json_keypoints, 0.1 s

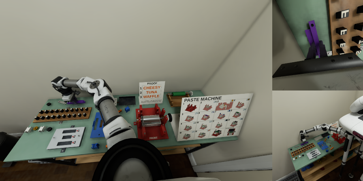R 737 462 30, 1 0 -100, -100 -1 -1, 13. Base. Camera 250 -6 655, 68 -5 -73, -8 -100 0
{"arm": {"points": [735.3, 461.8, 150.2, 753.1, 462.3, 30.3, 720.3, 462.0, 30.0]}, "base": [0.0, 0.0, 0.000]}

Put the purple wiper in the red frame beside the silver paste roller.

{"arm": {"points": [726.3, 428.9, 187.0, 741.1, 430.8, 67.1, 714.2, 427.8, 66.9]}, "base": [-0.3, 0.1, 0.000]}
